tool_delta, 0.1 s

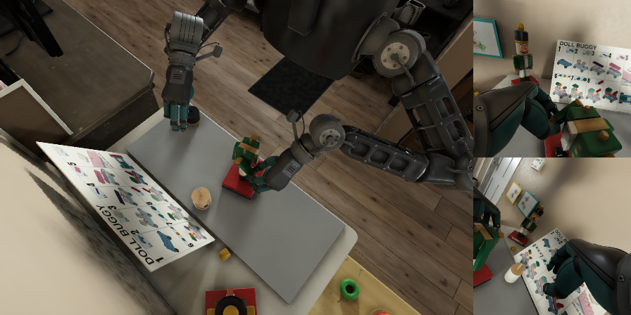R -133 583 419, -12 94 -32, -10 -33 -94, 27, tips 15 26 124, 23 67 126, 6 68 125, -10 41 66. L 57 673 308, -57 78 25, 36 -3 93, 13, tips 15 -30 124, 25 -57 126, 6 -59 125, -10 -43 55. Base. Camera 817, 1 88 48, 100 -2 0

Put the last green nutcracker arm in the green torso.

R500500500500500500499t500500500m500500501r500500500 L500500500500500500487t502490497i498506498m500504498r500500500
